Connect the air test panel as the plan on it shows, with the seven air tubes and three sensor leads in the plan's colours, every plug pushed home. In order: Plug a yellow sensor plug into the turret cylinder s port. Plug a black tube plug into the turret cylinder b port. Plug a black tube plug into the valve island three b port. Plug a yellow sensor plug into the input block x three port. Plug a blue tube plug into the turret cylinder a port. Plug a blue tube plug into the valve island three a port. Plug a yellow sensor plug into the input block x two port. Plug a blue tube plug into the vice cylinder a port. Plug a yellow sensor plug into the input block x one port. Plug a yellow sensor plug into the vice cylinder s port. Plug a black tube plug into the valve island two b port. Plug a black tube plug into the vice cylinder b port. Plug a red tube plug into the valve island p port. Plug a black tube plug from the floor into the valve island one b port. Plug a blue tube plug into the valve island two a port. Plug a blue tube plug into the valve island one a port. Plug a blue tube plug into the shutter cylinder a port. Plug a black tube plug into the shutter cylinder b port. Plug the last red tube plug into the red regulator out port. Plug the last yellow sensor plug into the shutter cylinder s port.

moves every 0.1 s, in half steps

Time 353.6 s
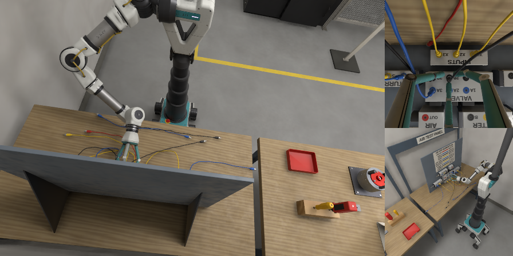C562 R452761313491525404585451479026t500481699i517510699m483510700e395692422

hold
hold
Rt500509501i491495501m510494500
Rt500513498i483491494m517490494
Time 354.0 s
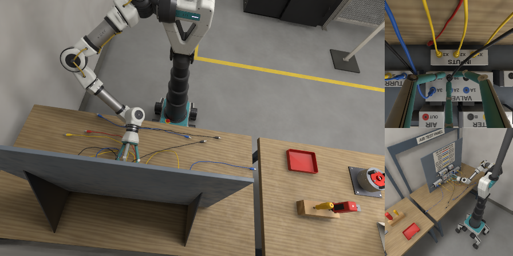C562 R452761313491524403585451480015t500486700i512507700m488507700e396693422

Rt500515497i482490493m517490493
Rt500514496i483491492m517490492
Rt500515496i483491492m518491492
Rm518492492
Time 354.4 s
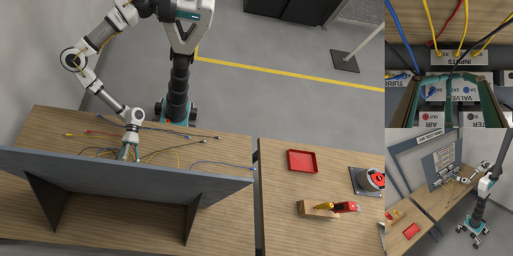C562 R452761313491524403585451480004t500493699i508505697m491505698e396693422

hold
Ri482490491m517491492
hold
Rm516491493
hold
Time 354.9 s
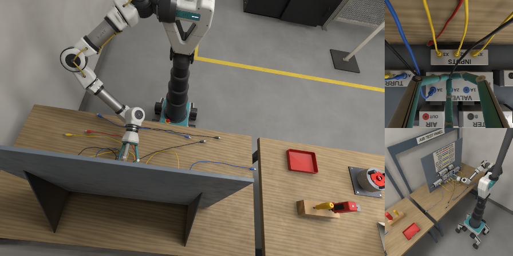C562 R451761313491524403585451480004t500494699i508505698m492505697e396693422

hold
R504494501
R504490499
R503488497
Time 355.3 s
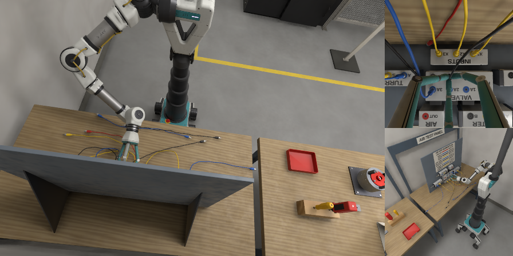C562 R452760313491524403585451480003t500494699i508505698m492504697e395693422

R502488491
R502490487
R501492481
R500494477
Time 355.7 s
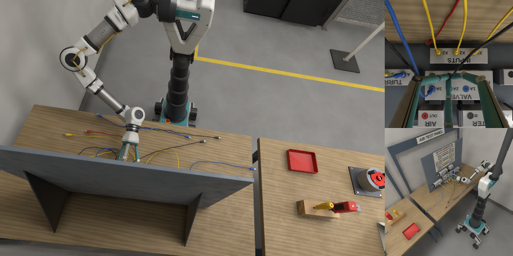C562 R452760313491525404585451480003t500494699i508505697m492504697e395692422

R499494473
R498494471
R499494475
R499494473
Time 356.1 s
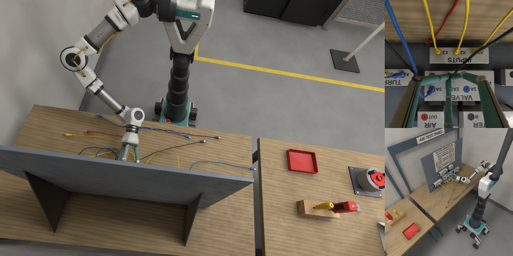C562 R452760311491525404585451480003t500494699i508505697m492504697e396692421

hold
hold
hold
hold
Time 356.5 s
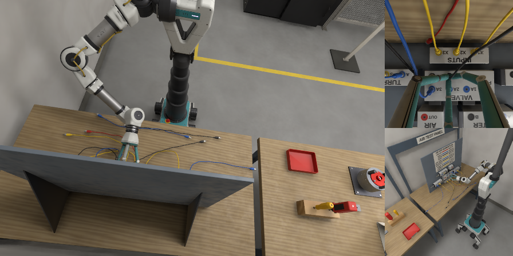C562 R452760311491525404585451480003t500494698i508505697m492504697e396692421

hold
R501496483
R502496493
R502496501
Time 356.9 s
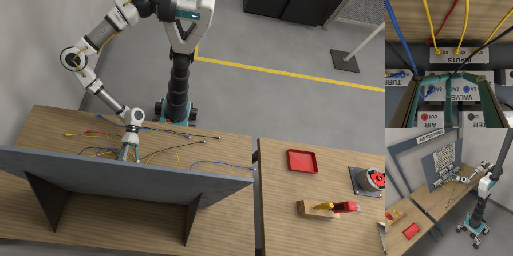C562 R452760311491525404585451480003t500494698i508505697m492504697e396692421

R504496507
Re496496501
R504496505
hold
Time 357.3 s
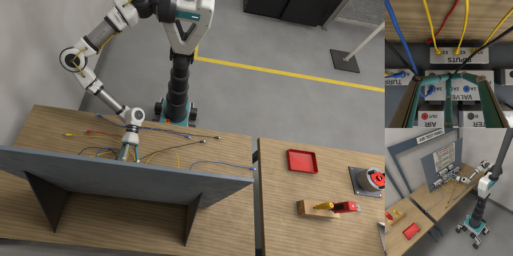C562 R452760312491524403585451480003t500495699i507506697m492504697e396692421

hold
Rt500491501i505501503m496503503
R504494505t500483501i511504503m490507503
R503482512t500482501i512505503m489508503
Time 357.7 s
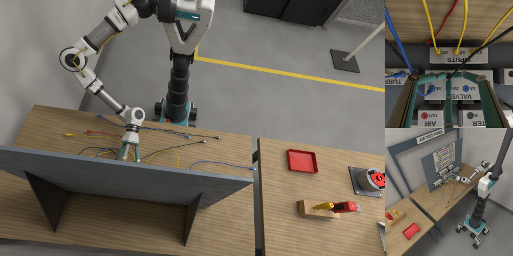C562 R452759312491524403585451480021t500482700i515508700m486508700e395692421

R502464516502500499500t500493500i506503501m493505501
R503448524512500499500t500502500i500501500m499500500
R502438530524500497500m502499499e462444519
R505438532534500496500e461430515
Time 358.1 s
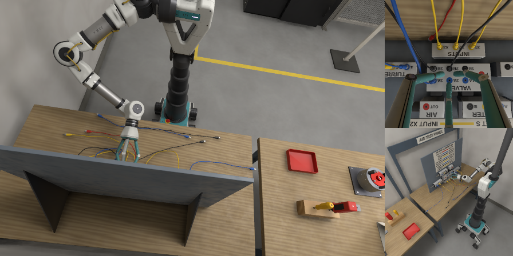C562 R452752316491533406584452475027t500481700i517510700m483510700e391687424

R511444532541498497500i499499499m501499500
R522454535541490499500
R534462538537480500500
R547478543527470501500
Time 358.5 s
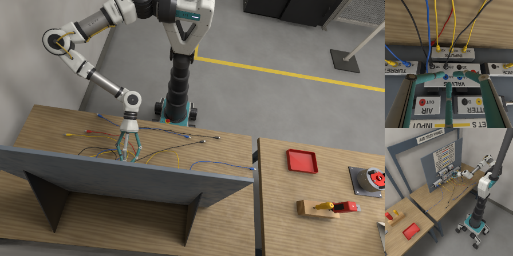C562 R456746323498554416586458471025t500481700i516509699m483509700e386675426

R558490542519462501500
R563502540511456501500
R567504537507454502500
R568506535503454503500e491484511
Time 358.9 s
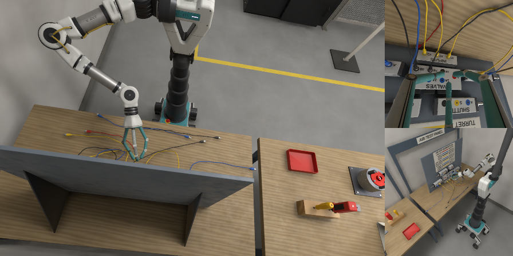C562 R466746329515559421591460488025t500481700i516509699m483509700e383671429

R568508535502454501500
R568508535502454501500
R566508535502454501500
R568508535503454503500
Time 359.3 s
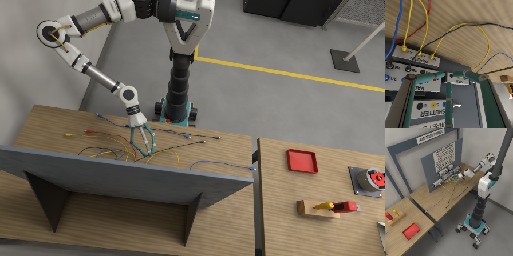C562 R479748335535560428592462512025t500481700i516509699m483509700e382669429

R568508535503454503500
R569508532503452503500
R568508533503454503500
R569508532503454503500
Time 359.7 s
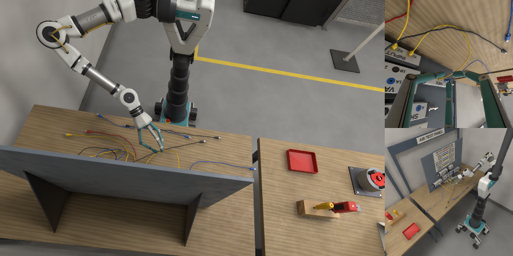C562 R493750343553563443584463539025t500481700i516509699m483509700e384666426

R570508534503454503500
R571508532501454502500
R569508532501454504500
R571508532501454504500
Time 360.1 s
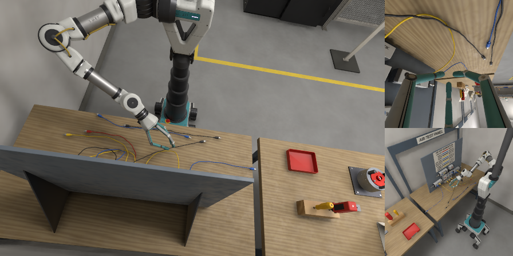C562 R504752348564564458573464558025t500481700i516509699m483509700e389663418

R571506530501454504500
R571510532501454504500
R571510532501454504500
R573510531499454504500
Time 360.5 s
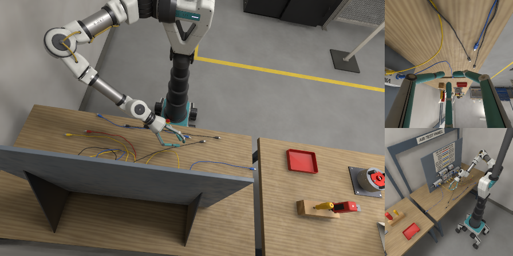C562 R518754355573566479553465577025t500481700i516509699m483509700e398658407

R576514533499454504500
R583524537499454504500
R591538541499456504500
R593556542499460504500
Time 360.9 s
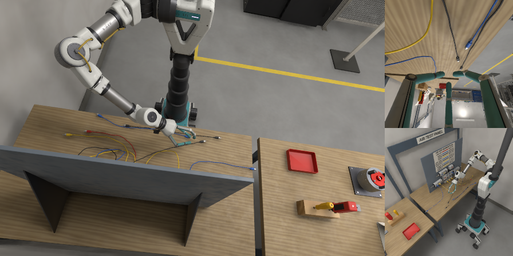C562 R533760363574567499531467589025t500481700i516509699m483509700e412656396

R591570541499468502500
R577574538501480502500
R561570531500490500500
R542554523
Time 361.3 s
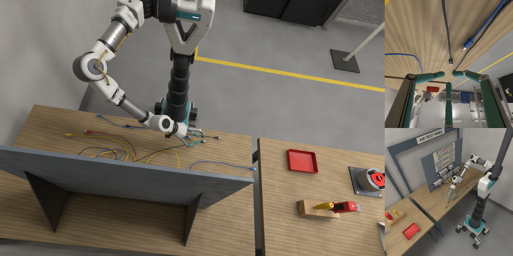C562 R545772369573568508520467592025t500481700i516509699m483509700e425666389

R527538515
R515520508
hold
R505502503
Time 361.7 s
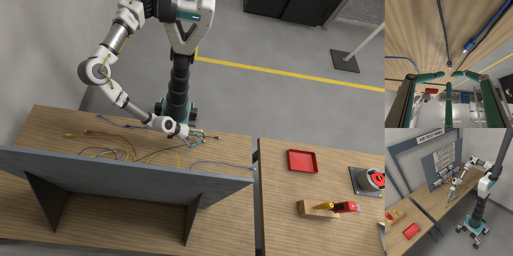C562 R548776370573568508520467592025t500481700i516509699m483509700e428671389

hold
hold
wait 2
R507512502500494500500t500502500i499500500m502499500
R513526502500490500500t500507498i491495498m510495497
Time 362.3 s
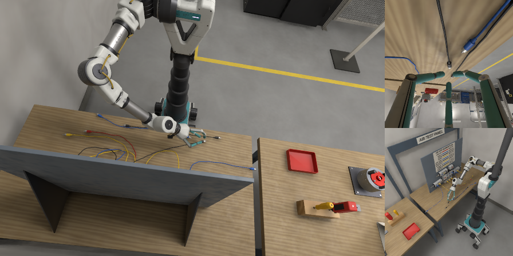C562 R548777371573568508520467592024t500481700i516509699m484509700e428672389

R517544501500488500500t500502500i499499500m502499500
R517552501500490500500t500505499i495497498m506497498
R513546501t500499501i503502501m497502501
R507534502
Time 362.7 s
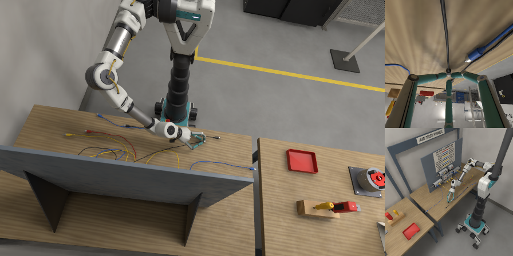C562 R550784371572568513514467593012t500487699i511506698m490506698e434678389

R502518501
R502508501499500502500t500499500
hold
Ri501499501
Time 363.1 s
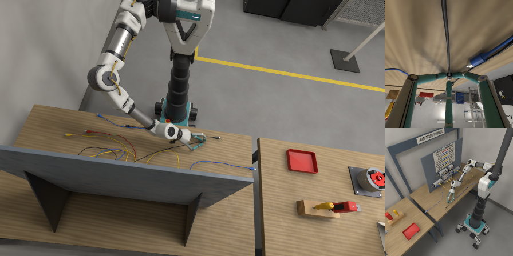C562 R551787371572568513514467594017t500486699i512509699m487508699e435680389

Rt500497501i502499501
R501502504500500500500i502498501
Ri503498501
Rt500496501
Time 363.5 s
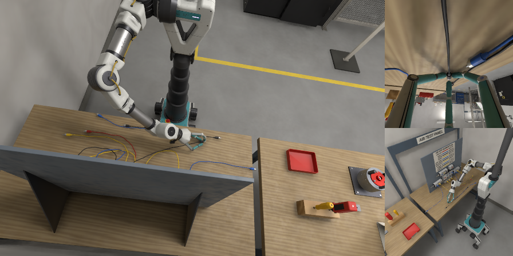C562 R551787371572568513514467594017t500486699i512508699m487508699e434680389

Ri504499501
Ri504499501
hold
Ri505499501
Rt500514498i483489493
hold
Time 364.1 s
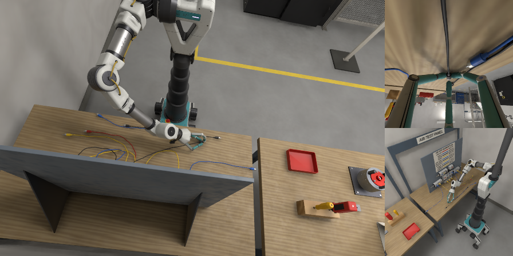C562 R551787371572568513514468594013t500489699i509508698m487508699e434680389

Rt500511498i486491494
Rt500507498i491486495
Ri495485496
Ri496486496
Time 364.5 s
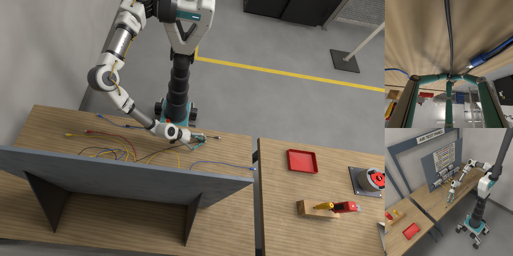C562 R551787371572568513514468594012t500489700i506509698m487508699e434680389

Rt500508497
Rt500509497
hold
hold
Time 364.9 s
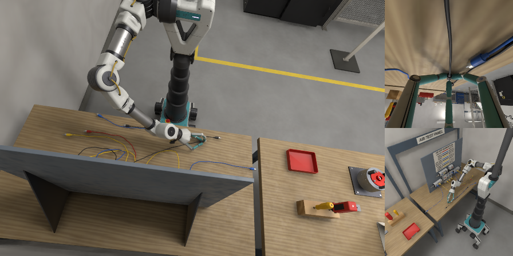C562 R551787371572568513514468594012t500489699i508509698m487508699e434680389

R503498503
R503494503
R501478502500502500500
R499458496500508500500
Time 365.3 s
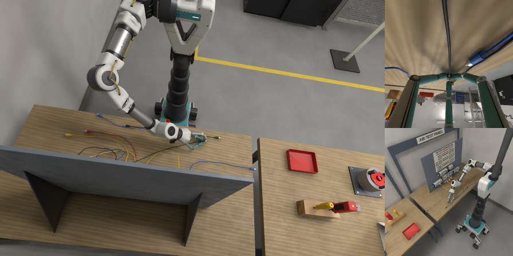C562 R551785371572568513514467593012t500489700i508508698m487508699e434679389

R492438486500520500500
R488428479500532500500
R482422472502540499500
R481420470502544499500
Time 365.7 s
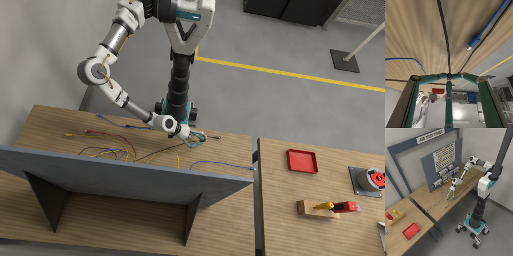C562 R548773366573568499532467589012t500489700i508508698m487508699e427672390

R479422469502546499500
R479428469502546499500
R472440468500546500500
R467448466500546500500
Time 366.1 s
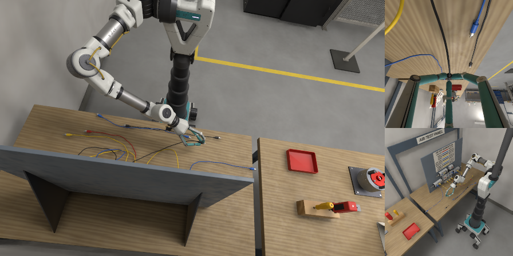C562 R543762359571568480554466577012t500489700i508508698m487508699e419665392

R462462467500546500500
R457470466502546499500
R455478467502546499500
R453482468500546500500e474506518
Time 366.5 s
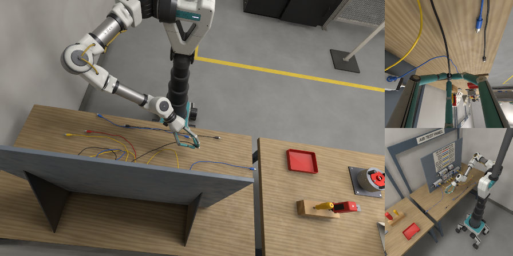C562 R536757352564568464571465561012t500489700i508508698m487508699e413664396

R453484466500546500500e478510517
R453484466500546500500e483508513
R453484466500546500500
R453484466500548500500
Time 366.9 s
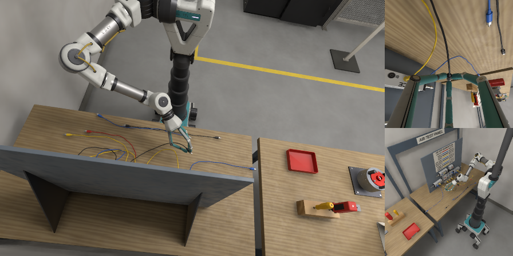C562 R526755344550568447586465537012t500489700i508508698m487508699e410665398

R455484465500548500500
R454484463500546500500
R454484463500546500500
R454484463500546500500e507504496
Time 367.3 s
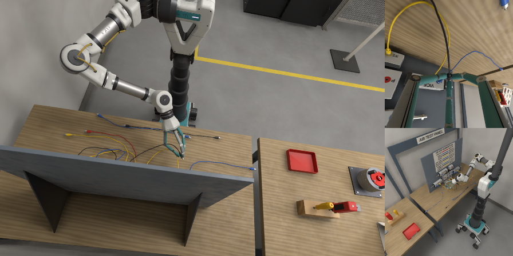C562 R516752337534568435593464511012t500489700i508508698m487508699e409667399

R456486463500546500500e512504492
R457488460500546500500e516502489
R458496456500544500500
R461504451500542500500
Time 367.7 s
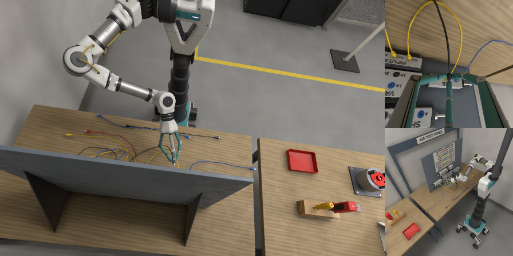C562 R508751330519568429593464489012t500489700i508508698m487508699e412668397

R464512446500540500500
R467520443498538501500
R469526442498534501500e535522484
R473530443500530500500
